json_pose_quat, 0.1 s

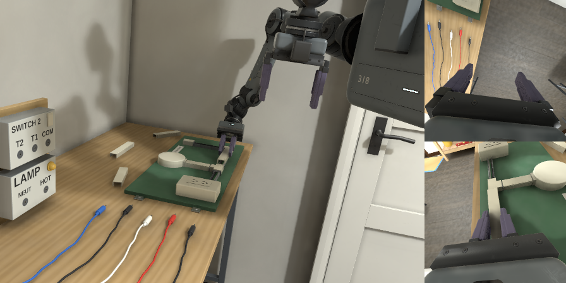R 213 -521 37, 42 69 -59, 85 -53 -1, 25. L 319 -21 334, 1 -3 -100, -91 42 -2, 94. Base. Camera 731 614 451, -36 -89 -29, -93 34 12
{"right": {"position": [0.213, -0.521, 0.037], "rotation": [0.223, -0.780, -0.432, -0.393], "gripper": 0.025}, "left": {"position": [0.319, -0.021, 0.334], "rotation": [0.004, 0.540, -0.841, 0.015], "gripper": 0.094}, "base": [0.000, 0.000, 0.000]}

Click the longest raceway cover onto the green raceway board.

{"right": {"position": [0.212, -0.523, 0.032], "rotation": [0.218, -0.784, -0.434, -0.386], "gripper": 0.017}}
